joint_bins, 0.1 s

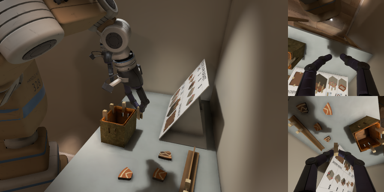R joints 150 50 -122 114 -74 23 44, 419 -327 207, 33 9 -94, -30 95 -1, 7, tips 0 -12 146, 0 11 146. L joints 134 -1 -112 86 -69 33 74, 424 66 162, 15 0 -99, 23 97 3, 20, tips 0 19 146, 0 -18 146. Torso joints 388. Base. Camera 217 -835 495, 36 84 -41, 93 -37 6

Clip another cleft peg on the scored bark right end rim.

123 129 133 142 137 128 117 0 128 128 128 128 128 128 128 128 128 128 128 128 128 41 128 128 128 128 128 128 128 128 128 128
